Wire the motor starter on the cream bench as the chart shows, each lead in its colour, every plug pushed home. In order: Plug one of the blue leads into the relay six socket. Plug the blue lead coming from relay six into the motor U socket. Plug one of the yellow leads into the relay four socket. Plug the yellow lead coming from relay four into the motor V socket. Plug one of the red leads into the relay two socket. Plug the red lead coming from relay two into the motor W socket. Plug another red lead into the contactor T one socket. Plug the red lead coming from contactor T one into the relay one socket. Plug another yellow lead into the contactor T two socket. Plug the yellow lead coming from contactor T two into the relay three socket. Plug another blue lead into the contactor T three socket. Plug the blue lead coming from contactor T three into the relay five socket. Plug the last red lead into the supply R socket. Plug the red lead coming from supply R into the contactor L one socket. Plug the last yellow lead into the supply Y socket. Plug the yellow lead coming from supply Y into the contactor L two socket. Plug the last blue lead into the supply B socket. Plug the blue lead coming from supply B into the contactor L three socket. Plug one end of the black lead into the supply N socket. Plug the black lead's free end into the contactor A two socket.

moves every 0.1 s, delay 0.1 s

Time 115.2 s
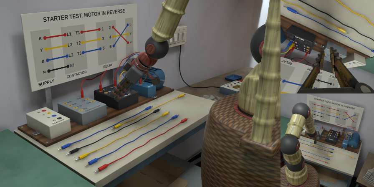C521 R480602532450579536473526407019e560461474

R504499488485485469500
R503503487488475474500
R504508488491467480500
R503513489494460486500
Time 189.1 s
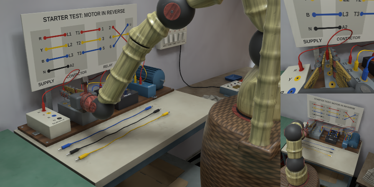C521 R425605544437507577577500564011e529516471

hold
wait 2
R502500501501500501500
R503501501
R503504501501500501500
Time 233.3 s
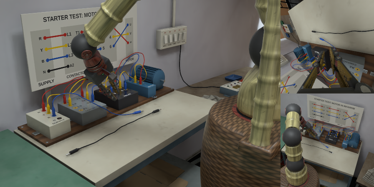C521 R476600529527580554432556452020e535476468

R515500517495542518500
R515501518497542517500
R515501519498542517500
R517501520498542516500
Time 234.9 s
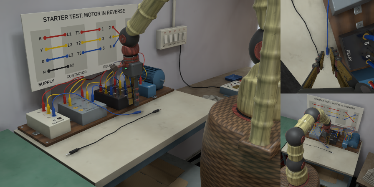C521 R497619554506600503450500587020e549481496

hold
R502504501500501500500
R502510501
R503514501500501500500
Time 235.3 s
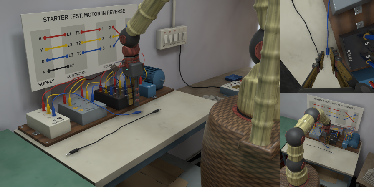C521 R497620554506600503450500587020e548481496

R503513501500502500500
R502512500
R502511500
R502511500
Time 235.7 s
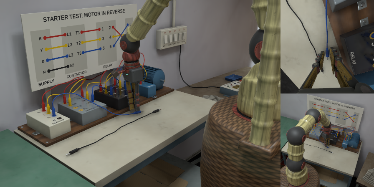C521 R497626555507600503452501588020e547484498

R501508500
R501506500
R501503500
hold
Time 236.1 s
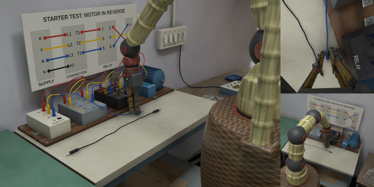C521 R497630555506600503452500588019e546487499

Re501508498
R501501499500500500480
hold
hold
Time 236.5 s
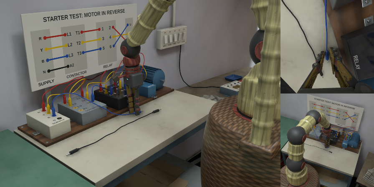C521 R497630555506600503452500588019e546488499

hold
R502501498
hold
hold
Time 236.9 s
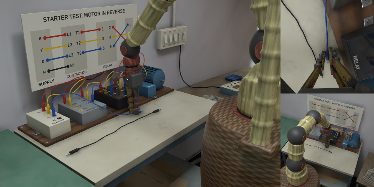C521 R497631555506600504452500588011e546488499

hold
R502487498
R502472498500501501500
R498457497504506507500e518476482
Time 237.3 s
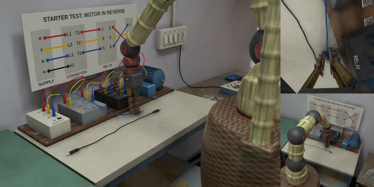C521 R497629555506600503452500588011e546487498

R495454493507511513500e527473472
R486459486510513519500
R478469481511512523500
R473479477514507525500
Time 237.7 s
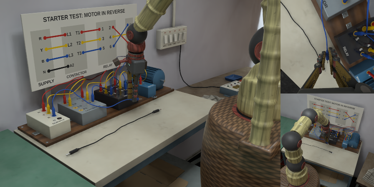C521 R494612552490599514466483592011e558475486

R473485477516502525500
R474489476516498525500
R477492478515498524500
R478493479511503524500
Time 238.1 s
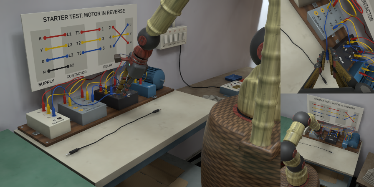C521 R483605542458584535482454587011e568472471

R476493479505511526500
R476493481500516528500
R477493482496518528500
R476493482495518528500
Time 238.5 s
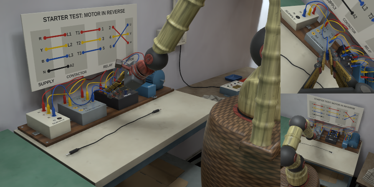C521 R473602534438560550513444582011e569477466

R474493483494518527500
R471494484495517527500
R469494485496516528500
R466495488497515528500
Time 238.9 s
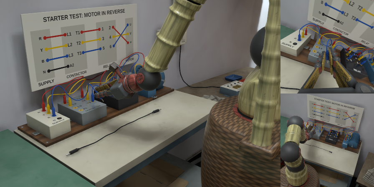C521 R461600527434538564553464577011e558484464

R463495494498515527500
R466497505500513523500
R472501516501510520500
R479505521501506514500
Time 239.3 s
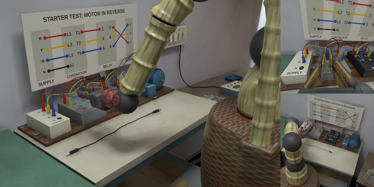C521 R446599525439515578578491562011e542498461

R486509518
R492510511500500502500
R498511504
R501509500
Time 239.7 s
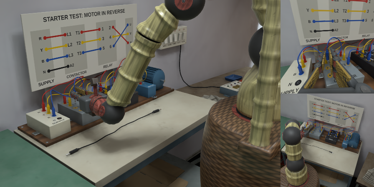C521 R439602532442507581582501558011e534509463

hold
R501499500500500499500
Re470487506
hold
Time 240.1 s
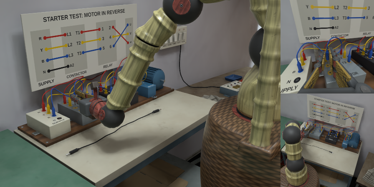C521 R439605532442507581581500558011e533511464

hold
R501499500
R501500500
R502501500
R502503500
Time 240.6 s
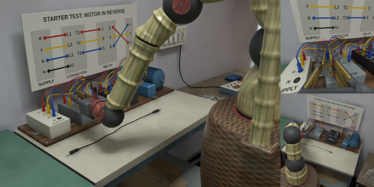C521 R438605532442507581582500558011e533511464

R502505500
R501506500
R501506500
R501504500
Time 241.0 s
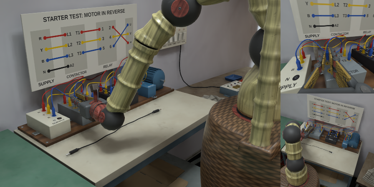C521 R438608532442507581582500558011e532513464

R502503500
R502502500
hold
hold
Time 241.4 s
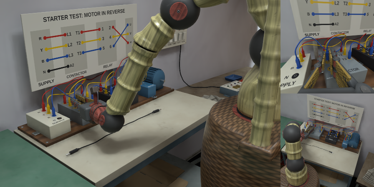C521 R438610532442507581582500558011e531515464

R502503500
R502505500
R503506500
R503505499499500499500
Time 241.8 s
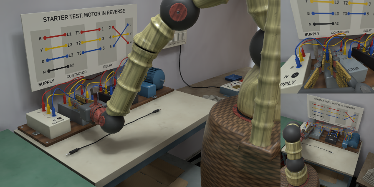C521 R438611532442507581582500558011e531516464

R504507499498500499500
R505508499
R505510499498500498500
R505512499497500497500
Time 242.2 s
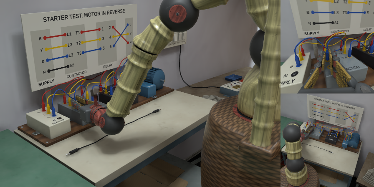C521 R439611532442506581582501558011e530517464

R506512498
R507512498
hold
Re481490504
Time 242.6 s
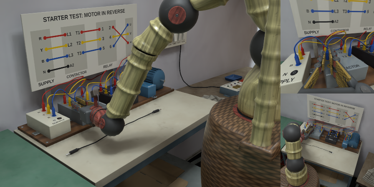C521 R438613532442506581582501558011e530518464

hold
hold
Re490495503
Re491495502
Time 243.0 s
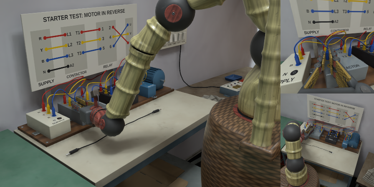C521 R439613532442506582582501558011e527516465

hold
hold
R505505499498500498500
R503500500498500499510
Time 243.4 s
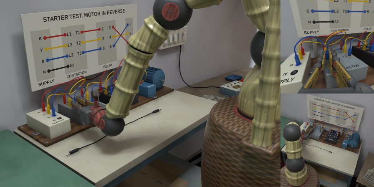C521 R439613532442506581582501558011e526515465

R502499500499500499509
hold
hold
hold
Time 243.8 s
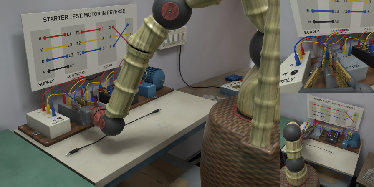C521 R438613532442507581582500558012e526515465

R502497500
hold
hold
hold
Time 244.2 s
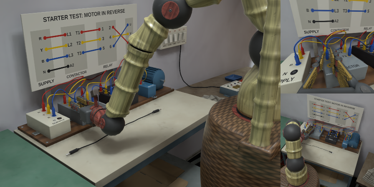C521 R439613532442507581582500558020e526514465

R508495491
R515491481500500499500
R520483473503498494500
R521478471507495487500
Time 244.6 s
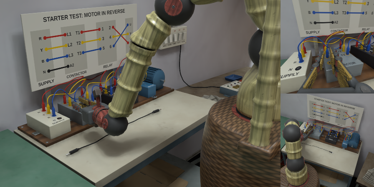C521 R442611527442508581581499558020e528512463

R517477475512491477500
R512479480517487469500
R508483484520484465500
R506486484522483465500
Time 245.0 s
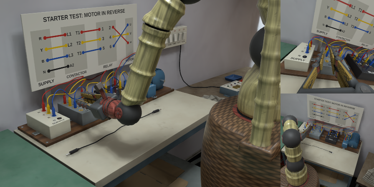C521 R448602516435516574564460566020e535497459

R505490482524481467500
R503493481525480468500
R503496481526479469500
R502497482526479471500
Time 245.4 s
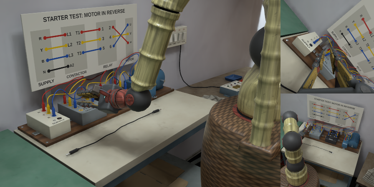C521 R450599509426527562516418555020e541485459

R503499483527478472500
R503500484527477473500
R503501485528476474500
R503500485528475475500
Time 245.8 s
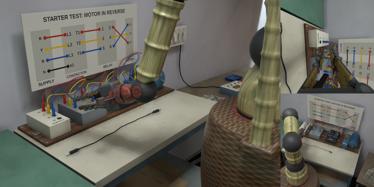C521 R450600501421537549467407516020e544478460

R504501486528475476500
R503501487529474477500
R503502488529473478500
R503501489529473479500
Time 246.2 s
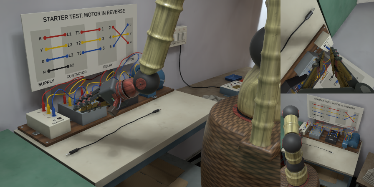C521 R451601495420547537441429461020e546472461

R503501490529473480500
R502500491528472480500
R502500491526471479500
R501499490523471478500
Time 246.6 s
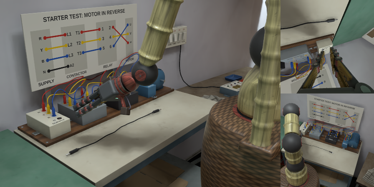C521 R452602491423558526451473417020e547467462

R500498488514475473500
R499497487505481467500
R496496485499483463500
R495499483496483462500
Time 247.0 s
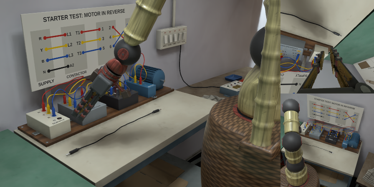C521 R451602486446583514479503402020e548459462

R495502485499477469500
R495506486502467478500
R497511487503460485500
R497515490502458489500
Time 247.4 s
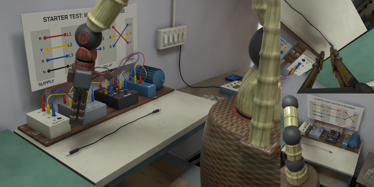C521 R448605480481598501521505402020e535460463

R496521494501459492500
R496526499500463493500
R498528501499474496500
R500526501499489499500
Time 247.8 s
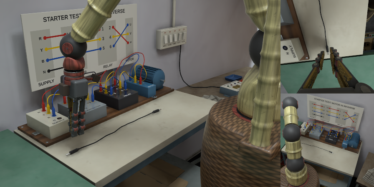C521 R446615478495600496570500429020e524469465

R502522500
R502517499
R502510500
hold
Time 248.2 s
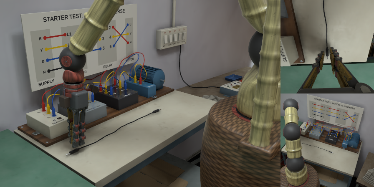C521 R446624478496600495574500432020e518476466

hold
R501498500
hold
R501500499
R500503499
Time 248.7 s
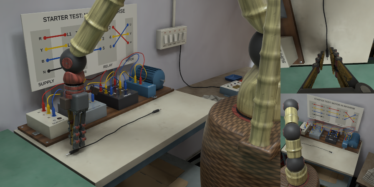C521 R446625478495600495573500432020e518476467

R500506499
R501508500
R501508500
R502507500
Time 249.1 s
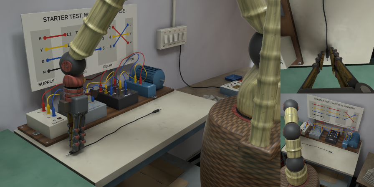C521 R446628478496600495574500432020e517478467

R502505500
R502503500
R501501500500501500480
hold
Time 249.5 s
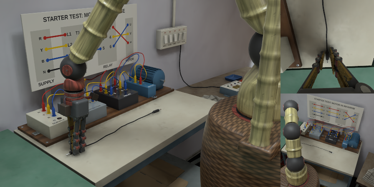C521 R446630478495600495573500432020e515480467

hold
R501501500500500501500
hold
hold
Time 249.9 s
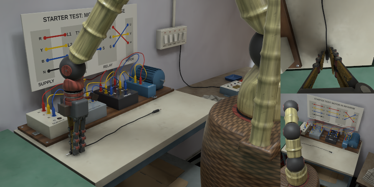C521 R446630477496600495573499432016e515480467

hold
hold
hold
hold
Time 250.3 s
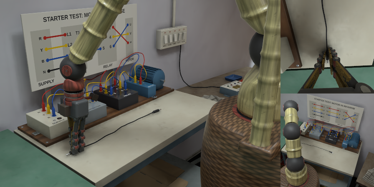C521 R446631478496600495573500432011e515480467

R502486500
R501472500501498499500
R500461500506492493500
R499460500512485487500
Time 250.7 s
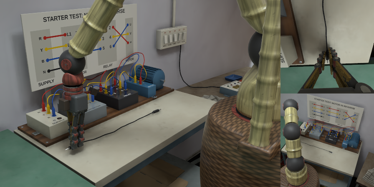C521 R446624478497600496575500433010e517477466

R496464503517479484500
R495470506519476484500
R495475508521475487500
R496478509522474490500
